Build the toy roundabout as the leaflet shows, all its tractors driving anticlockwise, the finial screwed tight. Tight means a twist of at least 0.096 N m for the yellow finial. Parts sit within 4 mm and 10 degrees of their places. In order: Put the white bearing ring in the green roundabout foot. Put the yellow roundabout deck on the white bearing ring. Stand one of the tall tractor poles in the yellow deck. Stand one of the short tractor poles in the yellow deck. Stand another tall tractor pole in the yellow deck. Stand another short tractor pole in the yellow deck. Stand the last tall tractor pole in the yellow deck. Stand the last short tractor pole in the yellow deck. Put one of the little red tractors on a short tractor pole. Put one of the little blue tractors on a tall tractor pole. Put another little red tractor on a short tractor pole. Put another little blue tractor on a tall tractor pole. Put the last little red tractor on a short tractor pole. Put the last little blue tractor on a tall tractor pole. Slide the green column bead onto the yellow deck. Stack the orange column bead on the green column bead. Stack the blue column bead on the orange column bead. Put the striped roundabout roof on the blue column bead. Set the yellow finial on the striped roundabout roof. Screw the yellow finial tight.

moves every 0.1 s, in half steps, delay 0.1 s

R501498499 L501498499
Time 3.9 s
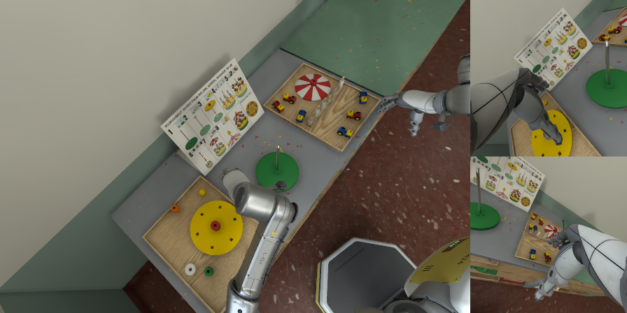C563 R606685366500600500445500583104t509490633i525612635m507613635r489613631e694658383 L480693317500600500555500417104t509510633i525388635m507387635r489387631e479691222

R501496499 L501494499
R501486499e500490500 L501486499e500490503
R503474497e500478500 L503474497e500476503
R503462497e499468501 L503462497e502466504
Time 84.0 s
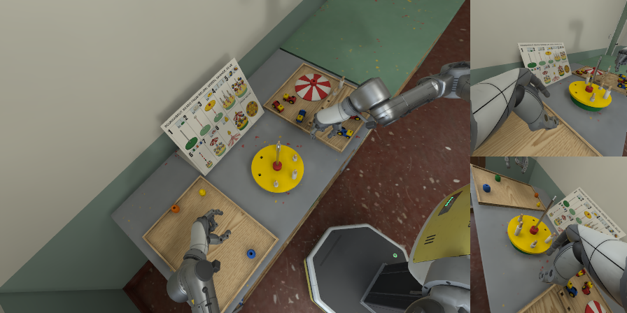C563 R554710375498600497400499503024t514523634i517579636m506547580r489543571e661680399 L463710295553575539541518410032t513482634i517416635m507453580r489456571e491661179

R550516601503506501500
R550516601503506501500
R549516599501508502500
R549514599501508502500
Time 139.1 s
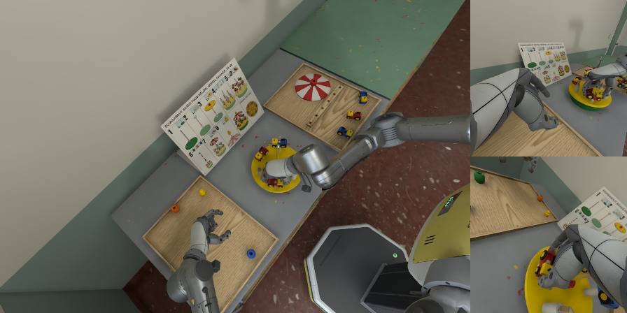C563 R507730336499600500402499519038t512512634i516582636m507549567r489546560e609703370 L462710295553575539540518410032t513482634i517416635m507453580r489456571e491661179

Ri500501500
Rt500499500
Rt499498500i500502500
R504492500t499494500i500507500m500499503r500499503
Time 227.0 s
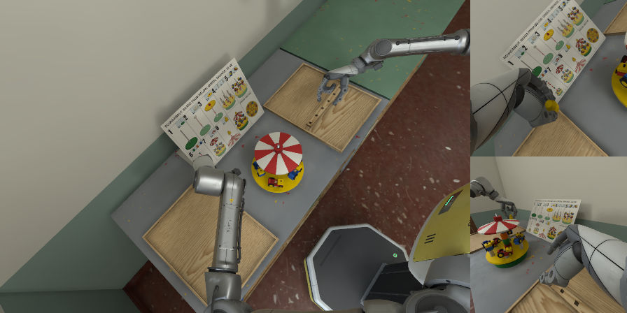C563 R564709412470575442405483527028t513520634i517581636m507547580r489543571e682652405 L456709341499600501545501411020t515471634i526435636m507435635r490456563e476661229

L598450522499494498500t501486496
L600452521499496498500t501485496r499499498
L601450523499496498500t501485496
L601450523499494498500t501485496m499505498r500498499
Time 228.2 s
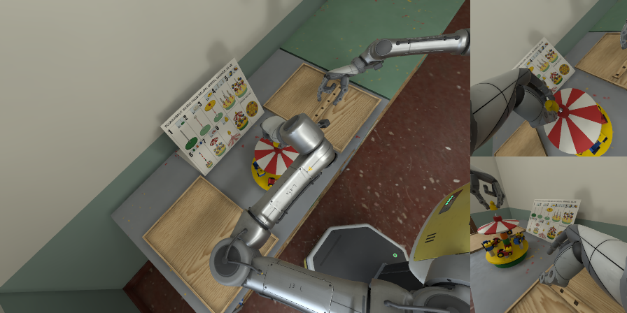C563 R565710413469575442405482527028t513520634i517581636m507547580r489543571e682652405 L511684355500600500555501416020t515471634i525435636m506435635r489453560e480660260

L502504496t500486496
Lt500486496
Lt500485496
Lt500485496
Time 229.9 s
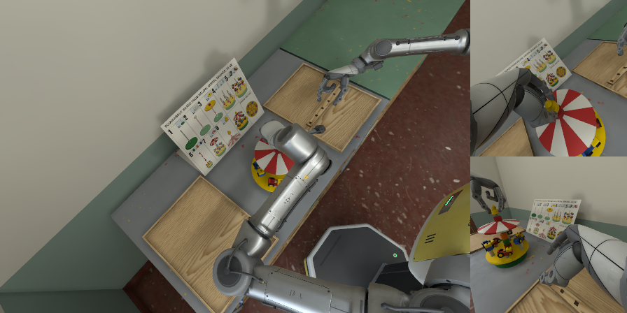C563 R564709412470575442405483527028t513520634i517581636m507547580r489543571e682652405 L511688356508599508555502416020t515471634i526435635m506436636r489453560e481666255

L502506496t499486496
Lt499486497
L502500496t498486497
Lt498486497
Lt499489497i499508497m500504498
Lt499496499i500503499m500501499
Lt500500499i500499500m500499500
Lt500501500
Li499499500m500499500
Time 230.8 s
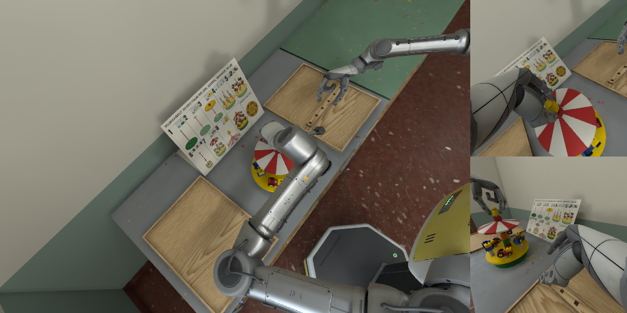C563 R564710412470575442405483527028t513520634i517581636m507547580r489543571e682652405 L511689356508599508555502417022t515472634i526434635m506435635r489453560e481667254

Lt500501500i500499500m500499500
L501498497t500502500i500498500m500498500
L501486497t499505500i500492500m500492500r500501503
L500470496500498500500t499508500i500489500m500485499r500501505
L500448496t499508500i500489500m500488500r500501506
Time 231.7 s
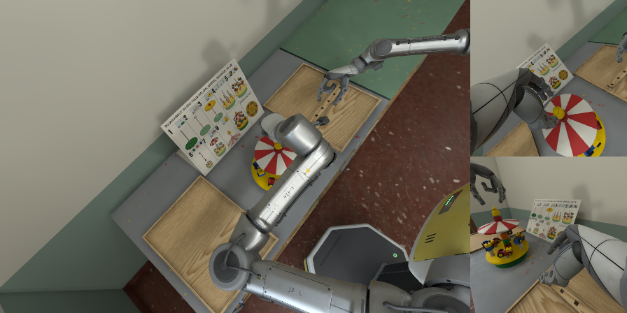C563 R564709412469575442405483527028t513520634i517581636m507547580r489543571e682652405 L511678356505600505555501416046t513481634i526419636m506419636r489455569e480659261

L502522496493500507500r500501502e502496511
L500518496r500500501
hold
hold
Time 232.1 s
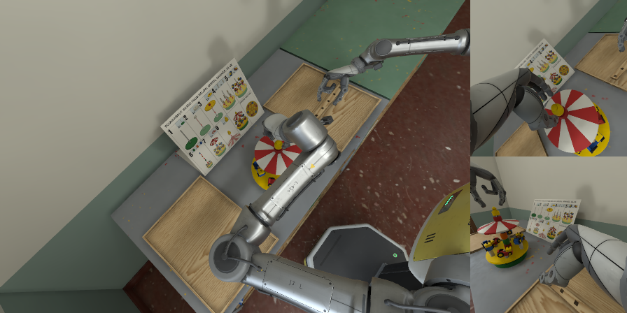C563 R564710412469575442405483527028t513520634i517581636m507547580r489543571e682652405 L512682355500600500555500416044t514479634i526419636m506419636r489457571e480659262

hold
hold
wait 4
L501506497t500499500i500502500m501501500
L501514497t501496500i500505500m501505500
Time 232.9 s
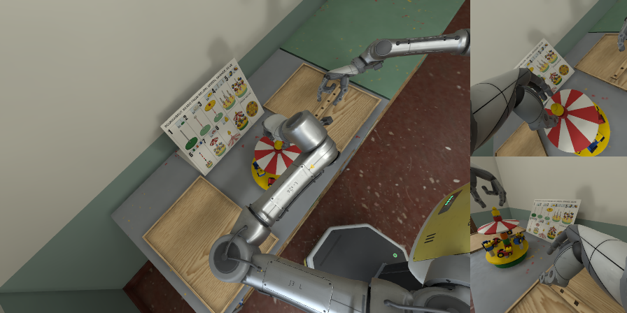C563 R564710412470575442405483527028t513520634i517581636m507547580r489543571e682652405 L512682355500600500555500416044t514479634i526419636m506419636r489456571e480659262

L501522497t501495500i500506500
L500526496i500506500m500506500
L500524496t501496500i500506500m500506500
L500520496t501496500i500506500m500506500
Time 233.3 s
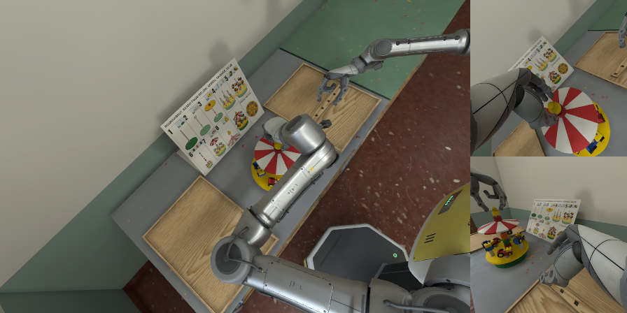C563 R564710412470575442405483527028t513520634i517581636m507547580r489543571e682652405 L512687355500600500555500416033t514475634i526426636m507425636r489456571e481662260

L501510497i500506500m500506500
L501504497500498500500t501496500i500506500m500506500
Lt501496500i500501499m500506499
Lt501496500i499500499m500501499
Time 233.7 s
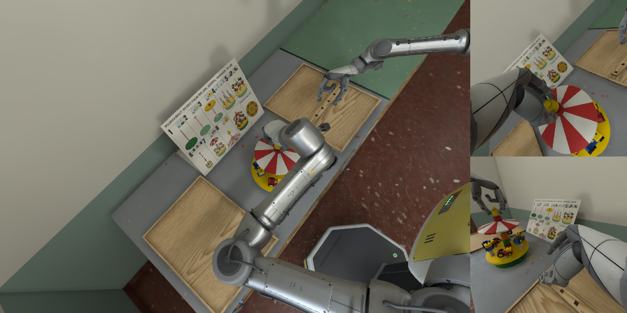C563 R564710412470575442405483527028t513520634i517581636m507547580r489543571e682652405 L511689355500600500556500417023t515471634i526432636m507432636r489456571e481663260

Li499505499m499503499
Lt501491498i499509499m499506498r500500498
Lt501487496i499511497m499509497r500500497
Lt501486496i498511497r500500497
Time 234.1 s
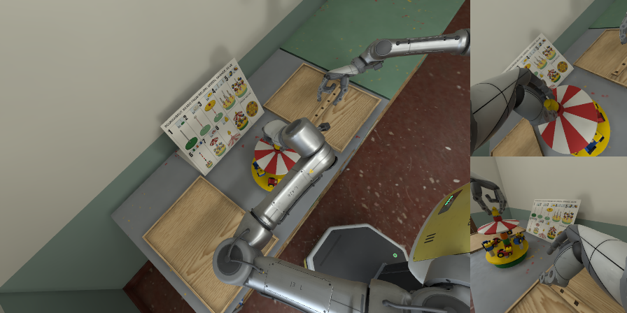C563 R564710412469575442405483527028t513520634i517581636m507547580r489543571e682652405 L511689355500600500556500417021t515469634i526432636m507432636r489456570e481663260

L502498496500504500500t501483494i498512496m500510496r500500497
L501498495500522500500t501482494r500500497
L501498495500546500500t501482494r500500497
L501498495502576499500t501482495r500500497
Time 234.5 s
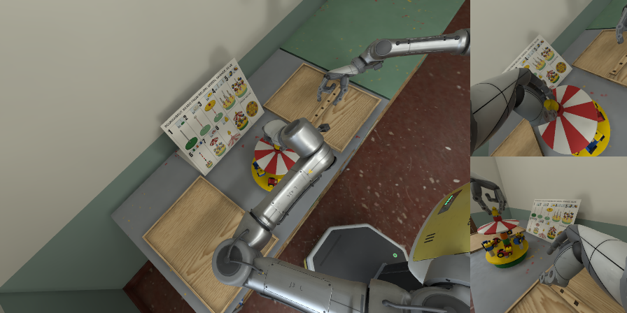C563 R564710412470575442405483527028t513520634i517581636m507547580r489543571e682652405 L511690355500600499546500411019t516468634i527433636m507433635r489456566e480662257

L501500495502600499500t501483495i497512496r500499497
L501500495502610499500t501483495r500499497
L501498495501612497500t501483495r500499497
L500500496501610497500t501483495
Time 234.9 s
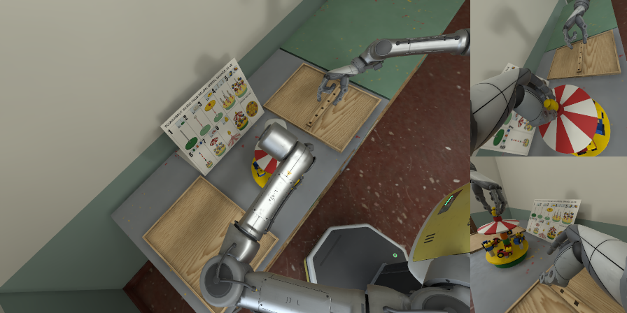C563 R564709412469575442405483527028t513520634i517581636m507547580r489543571e682652405 L511690355499600500475499403019t516468634i526433636m507433635r489455563e474651250

L500500496501610497500t501482495r500499498
L500498496499610498500t500482494
L500498496499610498500t500482494r499498499
L500498496499610498500t500482494
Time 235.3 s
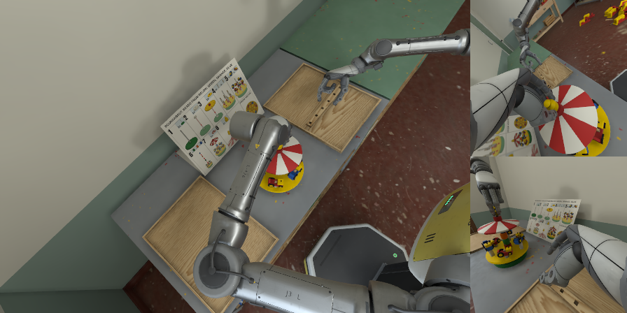C563 R564710412469575442405483527028t513520634i517581636m507547580r489543571e682652405 L511690356499600500413499451019t515468634i526433636m507433635r489454560e476645262

L500498496499610498500t500482494
L500498496497610499500t500482495
L501498495498612501500t500482495e554452608
L502498496499610503500t500482494e552416597
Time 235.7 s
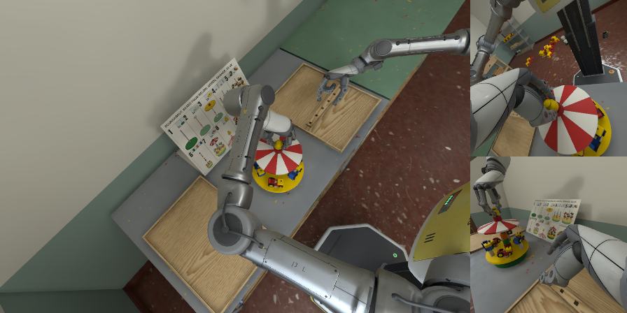C563 R564710413470575442405483527028t513520634i517581636m507547580r489543571e682652405 L512690355501600501405501531019t515469634i526434636m507434635r488453560e485640283

L501498497499610503500t500481495i498510497e556400588
Re494506501 L501498497499608503500t500481494m500508497e560402578
L501498497499610503500t500481494e563404565
L501498497501610502500t500481494e555416548
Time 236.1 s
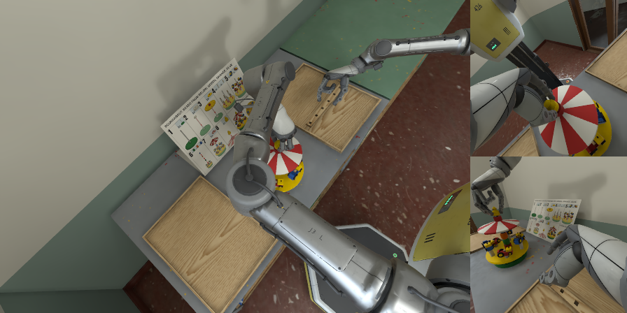C563 R564710412470575442405483527028t513520634i517581636m507547580r489543571e682652405 L512690355501600500458500591019t515469634i526434636m507434635r488453560e496619298

L500498496501606502500t500481494
L500498496499588503500t500481494e517480513
L501498497501564502500t500481494e512480509
L501498497501534502500t500481494
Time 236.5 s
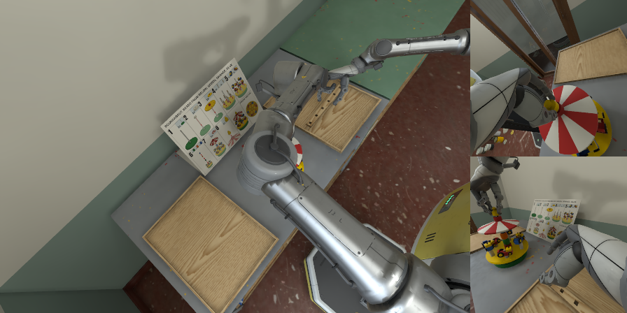C563 R564710412470575442405483527028t513520634i517581636m507547580r489543571e682652405 L512690355501600499527501596019t515469634i526434636m507434635r488453560e500611301

Lt499481494
Lt499481494
Lt499481494
Lt499486496i499508497m499506497
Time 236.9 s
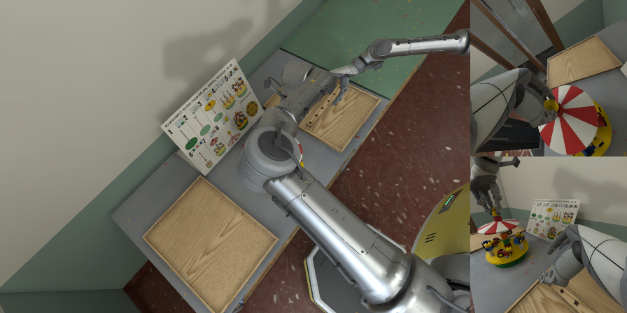C563 R564710412469575442405483527028t513520634i517581636m507547580r489543571e682652405 L512690355500600499535501594021t515470634i526433636m507433635r488453560e501610301

Lt500495499i500503499m500502499
Lt500501500i500499500m500499500
hold
L501498497502496499500t500501500i499499500m500499500
L501498497502478499500m500499500e507502507
L500498496500456500500t500503500i500497500m500497500
L501498497500432500500t499506500i500492500m500493500r500501503
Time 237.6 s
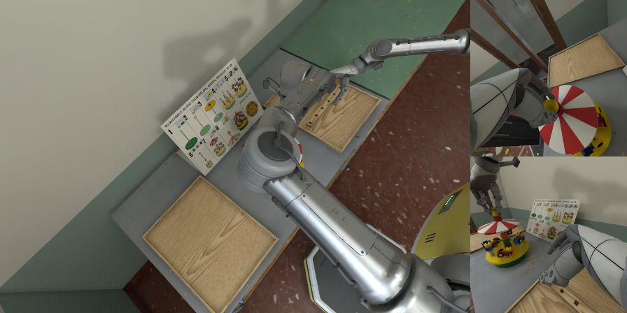C563 R564710412470575442405483527028t513520634i517581636m507547580r489543571e682652405 L512690355500600500524500597024t515471634i526431636m507431636r488453560e501610301

L501500497500412500500t499505500i500492499r501503507e496518498
L500500496500402500500t500502500i500496499r501503507
L499498494500402500500r501502507e479508480
L499498494502400499500t500498500i500501500r500501505
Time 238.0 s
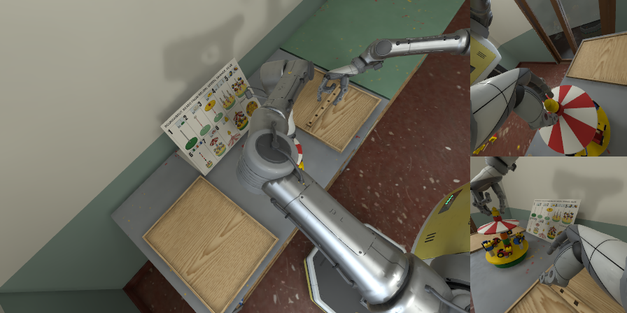C563 R564710413469575442405483527028t513520634i517581636m507547580r489543571e682652405 L512690355500600500470500595036t514476634i526424635m507425636r489456566e499612300

L500496496502400499500e461496456
L500498496501400497500
L500498496501402497500
L500498496502400499500
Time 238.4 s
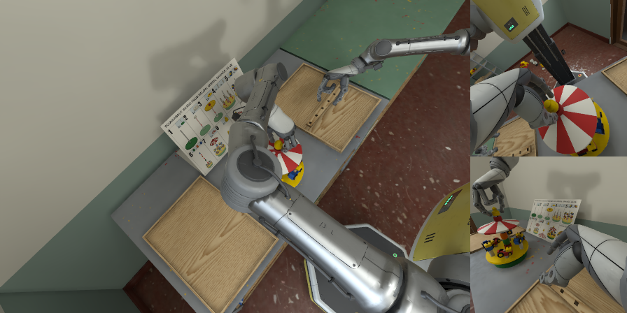C563 R564709412469575442405482527028t513520634i517581636m507547580r489543571e682652405 L512690355499600499409500542034t514474634i526425635m507425636r489457571e488610287

L500496496502400499500
L500496496503400498500
L500498496503400498500e479446435
L500498496503400501500
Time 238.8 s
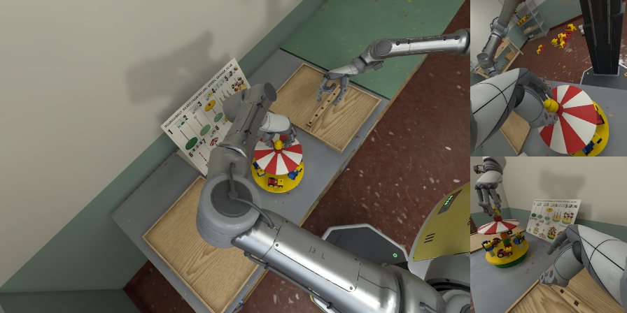C563 R564709412470575442405483527028t513520634i517581636m507547580r489543571e682652405 L511690355500600499405499469034t514474634i526425635m507425636r489457571e481601271

L502496496503404501500
L504496495504422500500
L504496495504444500500
L500498496503470501500
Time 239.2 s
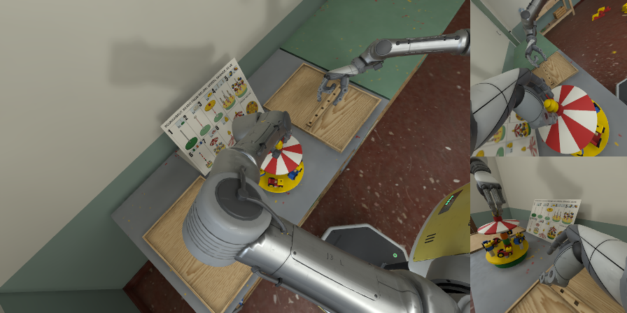C563 R565710412469575442405482527028t513520634i517581636m507547580r489543571e682652405 L512689355500600500441500419034t514474634i526425635m507425636r489457571e490580271

hold
hold
L499500494500500500500
Lt500499500i500501500m500503499
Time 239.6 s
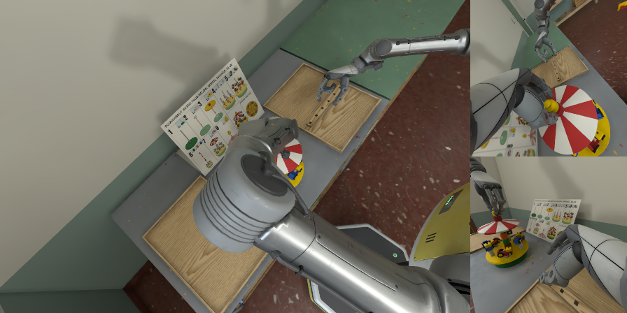C563 R564710412470575442405483527028t513520634i517581636m507547580r489543571e682652405 L511690355500600500449500414034t514474634i526425635m507425636r489457571e492578272

Lt501496500i500504500m500506499
hold
L501498497500502500500t501496500i500504500m500504500
Lt500497500i500504500m500499500
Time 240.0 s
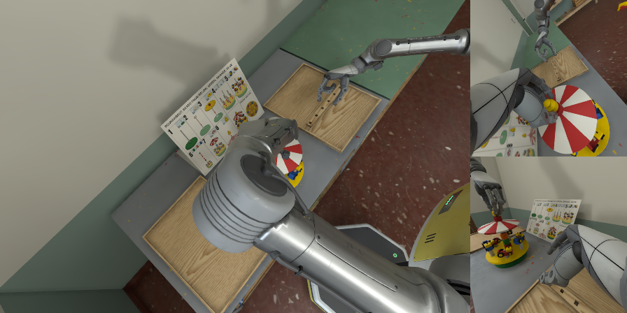C563 R565710412469575442405482527028t513520634i517581636m507547580r489543571e682652405 L512690355500600500449500414026t515471634i526428635m507429635r489457571e491578272

Lt500501500i500504500
Li500504500m500499500
L502498496500502500500t500496499i499501499m500503499
Lt501489498i499504499m500506499r500499498
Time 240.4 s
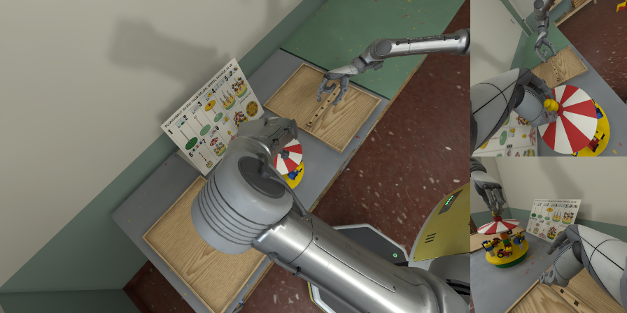C563 R564710412470575442405483527028t513520634i517581636m507547580r489543571e682652405 L512690355500600500448500415025t515471634i526431636m507429635r489457571e491579272

Lt501484496i499506498m499508498r500500497
L501498497500504500500t501488497m500506498r500500497
L501498497500524500500t500489497r500500497
L501498497500546500500t501487497i499507498m500507498r500500497
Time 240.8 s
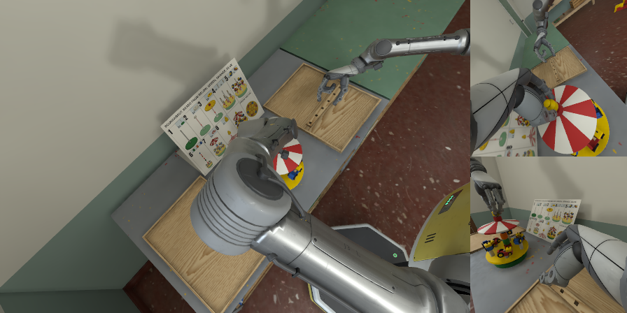C563 R564709412469575442405482527028t513520634i517581636m507547580r489543571e682652405 L512690355500600499444500417021t515468634i526432635m507431635r489457568e488583270

L498500497502572499500t501485496r500500497e440628478
L498498497502592499500t501483495i499507498m499508497r500499497
L501498497502602499500t501482494i498509497m500509496r500499497e490610546
L502500499499604498500t501482494r500499497
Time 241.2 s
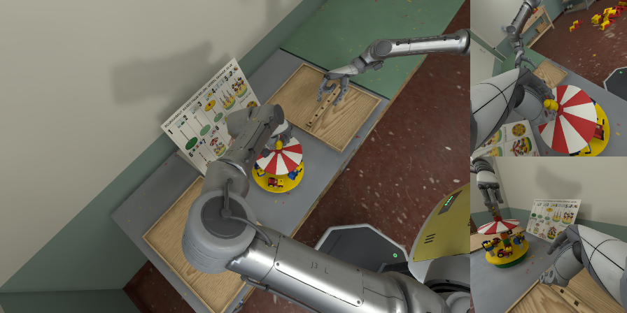C563 R564709412470575442405483527028t513520634i517581636m507547580r489543571e682652405 L511690355499600500408500460020t516467634i526431635m506430635r489456564e479607270

L503498498499606498500t501483495m500510496r500499497e536558590
L503498498500606500500t501483494
L503498498498606501500t501482495r500499499e558528591
L502498496498606501500t501482495r500499499
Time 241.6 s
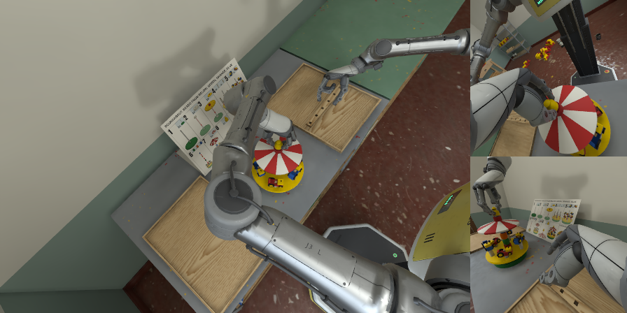C563 R564710413470575442405483527028t513520634i517581636m507547580r489543571e682652405 L511690355501600501407500536020t516468634i525432635m507431635r489455561e487616286

L503498498499606503500t501482495e560512578
L503500498499606503500t501482494
L504498495499606503500t500482494e552482555
L504498495499604503500t500482495i499508498e544470541
